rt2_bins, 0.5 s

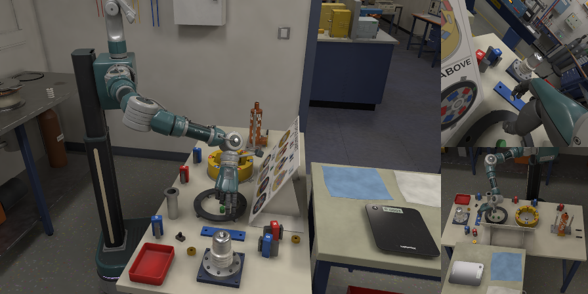R 445 -607 876, -3 -1 -100, -23 -97 2, 60, tips 15 9 124, 24 84 125, 6 84 125, -10 41 66, -21 39 60. Base. Camera 264 -1552 1601, 13 88 -46, 99 -15 0

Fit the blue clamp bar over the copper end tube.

0 110 85 109 128 127 105 97 128 128 128 128 128 128 128 128 128 128 128 128 128 128 128 128 128 128
